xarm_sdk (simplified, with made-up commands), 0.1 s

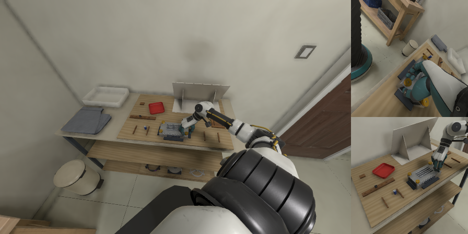R 374 -416 79, -1 -1 -100, 51 86 -1, 30, tips 15 25 124, 24 71 125, 5 69 125, -10 41 58, -22 41 52. Base. Head -39 45. Camera 56 -58 719, 54 -44 -72, -63 -78 0
arm.set_servo_cartesian([374.4, -415.6, 78.6, -179.4, -0.2, 149.6])
arm.set_gripper_position(266)
arm.move_thumb(15.1, 24.7, 124.2)
arm.move_index(23.6, 70.7, 125.4)
arm.move_middle(5.4, 68.7, 125.0)
arm.move_ring(-9.9, 40.6, 58.0)
arm.move_little(-22.1, 40.8, 51.9)
base.move(0.0, 0.0, 0.0)
head.move(-39.0, 45.4)

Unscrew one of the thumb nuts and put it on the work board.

arm.set_servo_cartesian([374.4, -414.8, 78.3, -179.8, -0.2, 129.9])
arm.set_gripper_position(276)
arm.move_thumb(15.3, 23.9, 124.2)
arm.move_index(23.7, 69.5, 125.3)
arm.move_middle(6.3, 69.3, 124.8)
arm.move_ring(-10.0, 40.5, 62.1)
arm.move_little(-21.0, 39.8, 55.7)
